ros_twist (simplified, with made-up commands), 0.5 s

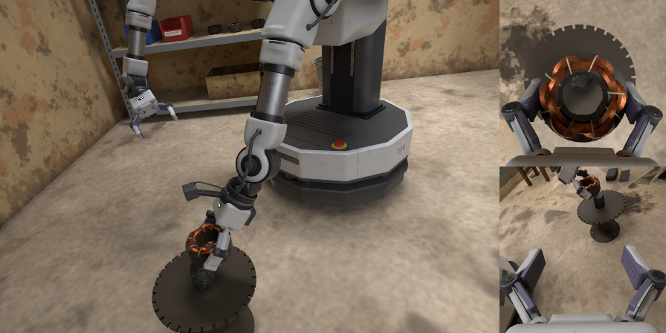R 624 -144 420, 17 90 -40, 93 -28 -25, 96. L 737 222 277, 55 -28 -79, -46 -89 0, 92. Camera 918 658 727, -51 -69 -51, -75 65 -13

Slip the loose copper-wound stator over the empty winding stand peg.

right_twist: {linear: {x: 0.000, y: 0.000, z: 0.000}, angular: {x: 0.00, y: 0.00, z: 0.00}}
right_gripper: {position: 0.096}
left_twist: {linear: {x: 0.005, y: 0.001, z: -0.001}, angular: {x: 0.00, y: -0.01, z: 0.01}}
left_gripper: {position: 0.082}
